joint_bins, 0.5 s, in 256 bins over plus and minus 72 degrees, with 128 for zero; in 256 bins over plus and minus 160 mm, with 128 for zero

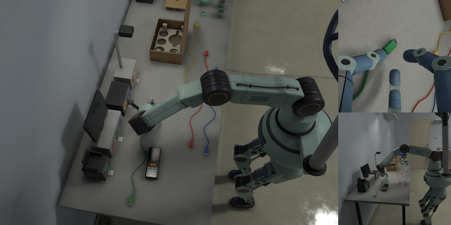R joints -10 62 63 130 -73 12, 597 -69 62, -6 -74 -67, -89 -27 38, 29, tips 0 -23 147, 19 12 146, -19 12 146. Torso joints 287. Base. Camera 446 743 1338, 4 -53 -85, -100 -9 1

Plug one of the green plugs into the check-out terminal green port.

131 132 128 125 133 130 53 128 128 128 128 128 128 128 128 128 128 128 128 128
